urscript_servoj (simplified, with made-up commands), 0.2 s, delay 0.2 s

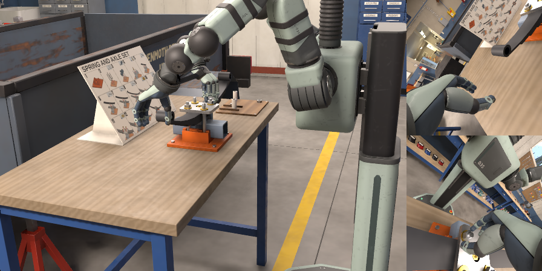R joints 128 10 43 81 23 -80 -141, 440 -48 941, -3 1 -100, -87 50 3, 16, tips 13 19 105, 13 59 105, 6 36 62, -9 34 55. L joints 168 10 -44 116 -36 -22 -37, 433 381 998, 0 -1 -100, -97 25 0, 40, tips 37 -22 103, 17 -75 105, 6 -75 107, -11 -74 102. Torso joints 634. Base. Camera -108 1451 1388, 34 -88 -34, -94 -35 -3
right: servoj([2.2397, 0.1693, 0.7421, 1.4206, 0.4095, -1.3914, -2.4630])
right: rq_move(205)
right: set_thumb([0.013, 0.019, 0.105])
right: set_index([0.013, 0.059, 0.105])
right: set_middle([0.006, 0.036, 0.062])
right: set_ring([-0.009, 0.034, 0.055])
left: servoj([2.9276, 0.1703, -0.7722, 2.0327, -0.6316, -0.3854, -0.6537])
left: rq_move(128)
left: set_thumb([0.037, -0.022, 0.103])
left: set_index([0.017, -0.075, 0.105])
left: set_middle([0.006, -0.075, 0.107])
left: set_ring([-0.011, -0.074, 0.102])
set_torso([0.634])
set_base([0.000, 0.000, 0.0000])

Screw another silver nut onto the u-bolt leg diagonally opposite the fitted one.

right: servoj([2.2411, 0.1707, 0.7383, 1.4190, 0.4086, -1.3946, -2.4647])
right: rq_move(204)
right: set_thumb([0.012, 0.019, 0.105])
right: set_index([0.013, 0.060, 0.105])
right: set_middle([0.006, 0.037, 0.062])
left: rq_move(129)
left: set_index([0.016, -0.074, 0.105])
left: set_middle([0.006, -0.074, 0.107])
left: set_ring([-0.011, -0.075, 0.103])
set_base([0.000, 0.000, -0.0002])
